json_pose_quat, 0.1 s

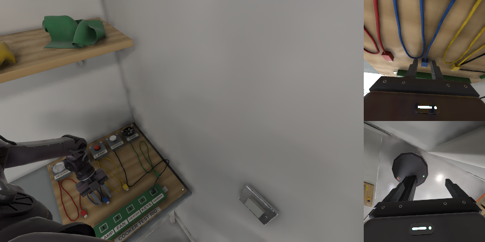R 166 -217 105, 0 0 -100, 0 -100 0, 110. L 267 457 18, -19 -46 -87, 93 -37 0, 34. Base. Head 23 46. Camera 126 33 796, 64 27 -71, 39 -92 0
{"right": {"position": [0.166, -0.217, 0.105], "rotation": [0.001, 1.000, 0.000, -0.001], "gripper": 0.110}, "left": {"position": [0.267, 0.457, 0.018], "rotation": [0.144, 0.800, 0.542, -0.214], "gripper": 0.034}, "base": [0.000, 0.000, 0.000], "head": [0.400, 0.795]}

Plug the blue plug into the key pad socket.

{"right": {"rotation": [0.000, 1.000, 0.000, 0.000]}, "left": {"position": [0.267, 0.456, 0.017], "rotation": [0.145, 0.801, 0.541, -0.211], "gripper": 0.000}}
